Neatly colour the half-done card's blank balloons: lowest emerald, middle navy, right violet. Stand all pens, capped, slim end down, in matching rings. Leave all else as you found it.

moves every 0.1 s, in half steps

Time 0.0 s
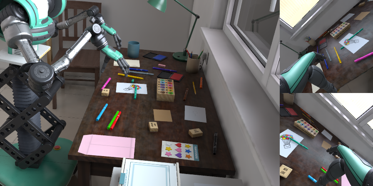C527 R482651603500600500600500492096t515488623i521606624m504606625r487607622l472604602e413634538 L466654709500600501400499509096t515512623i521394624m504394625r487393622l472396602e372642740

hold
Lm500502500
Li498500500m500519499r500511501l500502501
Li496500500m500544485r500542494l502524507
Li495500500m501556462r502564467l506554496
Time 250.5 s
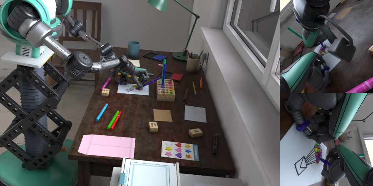C527 R522692652557579476539500592000t518535606i519555607m507545562r490543556l478542551e445632570 L489698668501600500403501523001t517465605i519442606m507454562r490457556l478459551e411640738

R510500497 Lt503492499i501508496
R510500497
R508496497
R504492499
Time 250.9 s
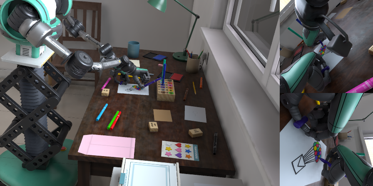C527 R524691651557579475539501592000t518535606i519555607m507545562r490543556l478542551e445632571 L489698668501600500403501523001t518465605i519442606m507454562r490457556l478459551e411640738

R504492502 L498508501
R506496505
R506498505
hold
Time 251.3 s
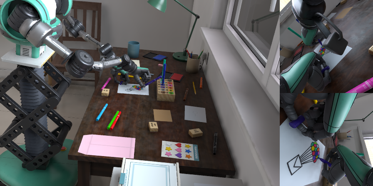C527 R525690652557579475539501592000t518535606i519555607m507545562r490543556l478542551e446631571 L489698668501600500403501523001t518465606i519442606m507454562r490457556l478459551e411639739

hold
hold
hold
R500488500 L498492501
R502478499498500501500 L496476501498500501500
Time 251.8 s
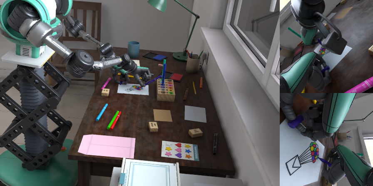C527 R525690652557579475539501592000t518535606i519555607m507545562r490543556l478542551e446631571 L489697668500600501403500522001t519465607i519442606m507454562r490457556l478459551e411639739

R503470490495498506500t503520488i505480483 L487466492497506502500
R502474479489494515500 L473466483494512502500
R495484459483492524500 L461466469492520503500
R489494444479490530500 L451468456491526504500t500491495
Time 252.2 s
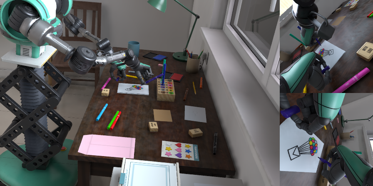C527 R524685646548582470535513593000t519535606i519555607m507545562r490543556l478542551e449625569 L483689663499600496405500532002t519465608i519442606m507454562r490457556l478459551e411636742

R479502429482486533500 L443470437489532505500
R469504419486484535500 L438472424488536504500
R458506410488482535500 L437474412490538503500
R450506406493482535500e487482433 L441478407491538501500
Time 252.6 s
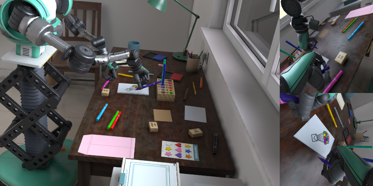C527 R517686630533588466518529594000t519535606i519555607m507545562r490543556l478542551e450621559 L471684647495599490416501555001t519465607i519442606m507454562r490457556l478459551e412637741

R446508404498480536500e479486429 L447484402493538500500
R443510406503480535500e473492431 L453488400493540500500
R444510415510478535500 L461494400496540498500
R448510424515480531500 L468500400498540497500
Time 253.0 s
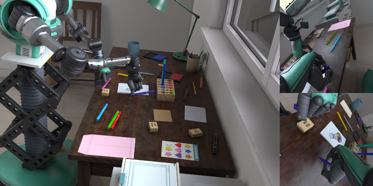C527 R506688612516595473497528596000t519535606i519555607m507545562r490543556l478542551e445619545 L462682627493599488435504576001t519465607i519442606m507454562r490457556l478459551e418644731

R455510441521480529500 L477506403499540496500
R465510458526480526500 L491510408503540493500e556512428
R480508480530482521500 L507512417505540494500
R495508496530486515500 L524516427507538493500
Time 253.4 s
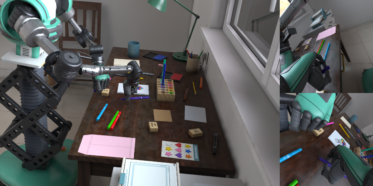C527 R499690605503600492481508598000t519535606i519555607m507545562r490543556l478542551e439621539 L461684608493599492459504591001t519465607i519442606m507454562r490457556l478459551e429647716

R502516506521492509500 L540516442509534491500
R502526506511498505500 L550514457507530490500
R500526503503500500500 L550510474509522491500
R499524498 L542508487507516493500
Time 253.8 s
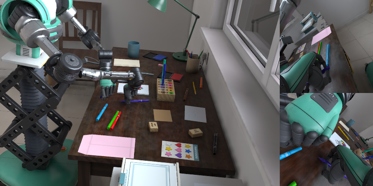C527 R499695606500600500479500598000t519535606i519555607m507545562r490543556l478542551e439625542 L471687600498600499477500597001t519465607i519442606m507454562r490457556l478459551e439644704

R500514500 L525504494
hold
hold
L500498503
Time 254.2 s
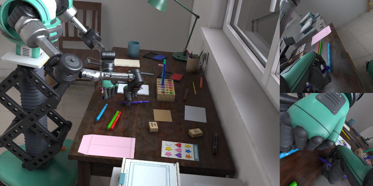C527 R500696606500600499479501598000t519535606i519555607m507545562r490543556l478542551e439625543 L473688600500600500479500598001t519465607i519442606m507454562r490457556l478459551e441643702

hold
hold
R500498500
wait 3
R500502500
R498506501t501520489
